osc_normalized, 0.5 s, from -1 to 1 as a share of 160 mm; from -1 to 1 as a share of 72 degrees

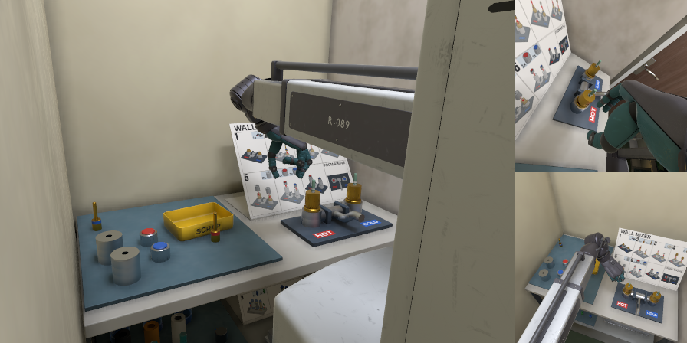R 630 -81 173, 0 1 -100, -21 -98 -1, 47, tips 15 17 122, 23 78 123, 6 78 123, -8 31 78, -18 32 70. Base. Camera -147 353 433, 88 -39 -28, -40 -92 2

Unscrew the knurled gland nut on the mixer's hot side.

[0.051, -0.429, 0.013, 0.004, 0.000, -0.277, -0.01, 0.000, 0.000, 0.000, 0.000, 0.000, 0.000, 0.000, 0.000, 0.000, 0.000, 0.000, 0.000, 0.000, 0.000, 0.000, 0.000, 0.000, 0.000]
